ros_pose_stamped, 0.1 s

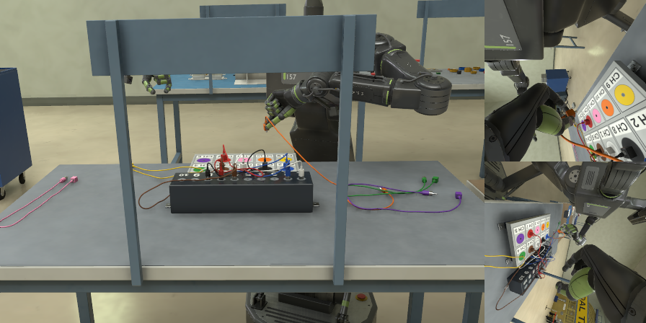R 397 -369 270, 65 57 -51, -65 76 1, 13, tips 15 27 124, 15 66 125, 6 43 74, -10 40 66, -22 39 59. L 284 -57 166, 36 -64 -68, 85 53 -5, 2, tips 19 -35 124, 16 -58 125, 7 -45 63, -10 -43 56, -22 -42 51. Base. Camera 1660 532 530, -85 -42 -31, -44 90 -2
right_pose: {position: {x: 0.3969, y: -0.3693, z: 0.2700}, orientation: {x: -0.298, y: 0.815, z: 0.178, w: 0.463}}
right_gripper: {position: 0.0129}
right_thumb: {thumb_x: 0.0151, thumb_y: 0.0271, thumb_z: 0.1244}
right_index: {index_x: 0.0153, index_y: 0.0664, index_z: 0.1251}
right_middle: {middle_x: 0.0065, middle_y: 0.0435, middle_z: 0.0744}
right_ring: {ring_x: -0.0096, ring_y: 0.0399, ring_z: 0.0665}
right_little: {little_x: -0.0217, little_y: 0.0391, little_z: 0.0592}
left_pose: {position: {x: 0.2845, y: -0.0570, z: 0.1658}, orientation: {x: 0.436, y: 0.807, z: -0.212, w: 0.337}}
left_gripper: {position: 0.0022}
left_thumb: {thumb_x: 0.0188, thumb_y: -0.0346, thumb_z: 0.1243}
left_index: {index_x: 0.0158, index_y: -0.0583, index_z: 0.1250}
left_middle: {middle_x: 0.0066, middle_y: -0.0452, middle_z: 0.0626}
left_ring: {ring_x: -0.0101, ring_y: -0.0431, ring_z: 0.0559}
left_little: {little_x: -0.0218, little_y: -0.0417, little_z: 0.0509}
base: {forward: 0.0000, left: 0.0000, turn_left: 0.000}

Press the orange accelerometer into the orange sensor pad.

right_pose: {position: {x: 0.3964, y: -0.3678, z: 0.2708}, orientation: {x: -0.299, y: 0.815, z: 0.178, w: 0.464}}
right_gripper: {position: 0.0128}
right_thumb: {thumb_x: 0.0151, thumb_y: 0.0274, thumb_z: 0.1243}
right_index: {index_x: 0.0151, index_y: 0.0661, index_z: 0.1251}
right_middle: {middle_x: 0.0063, middle_y: 0.0437, middle_z: 0.0739}
right_ring: {ring_x: -0.0095, ring_y: 0.0399, ring_z: 0.0665}
right_little: {little_x: -0.0215, little_y: 0.0391, little_z: 0.0593}
left_pose: {position: {x: 0.2857, y: -0.0643, z: 0.1337}, orientation: {x: 0.456, y: 0.782, z: -0.213, w: 0.368}}
left_gripper: {position: 0.0000}
left_thumb: {thumb_x: 0.0191, thumb_y: -0.0575, thumb_z: 0.1154}
left_index: {index_x: 0.0197, index_y: -0.0367, index_z: 0.1153}
left_middle: {middle_x: 0.0066, middle_y: -0.0453, middle_z: 0.0626}
left_ring: {ring_x: -0.0102, ring_y: -0.0434, ring_z: 0.0557}
left_little: {little_x: -0.0213, little_y: -0.0413, little_z: 0.0508}
base: {forward: 0.0000, left: -0.0001, turn_left: 0.000}
